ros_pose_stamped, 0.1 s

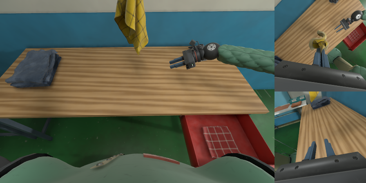R 676 -213 1012, 7 87 -49, 100 -8 0, 28. L 710 45 1422, 15 -21 -97, -82 -58 0, 2. Base. Head 0 54. Camera 136 -3 1495, 58 0 -82, 0 -100 0
right_pose: {position: {x: 0.6763, y: -0.2131, z: 1.0125}, orientation: {x: -0.635, y: -0.585, z: -0.371, w: 0.343}}
right_gripper: {position: 0.0283}
left_pose: {position: {x: 0.7098, y: 0.0449, z: 1.4221}, orientation: {x: 0.880, y: -0.456, z: 0.116, w: 0.060}}
left_gripper: {position: 0.0023}
base: {forward: 0.0000, left: 0.0000, turn_left: 0.000}
head: {pan: -0.001, tilt: 0.949}

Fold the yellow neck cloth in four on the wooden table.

right_pose: {position: {x: 0.6734, y: -0.1959, z: 1.0334}, orientation: {x: -0.610, y: -0.560, z: -0.411, w: 0.381}}
left_pose: {position: {x: 0.7098, y: 0.0450, z: 1.4223}, orientation: {x: 0.881, y: -0.456, z: 0.116, w: 0.060}}
left_gripper: {position: 0.0000}
base: {forward: 0.0000, left: 0.0001, turn_left: 0.000}
head: {pan: -0.001, tilt: 0.946}
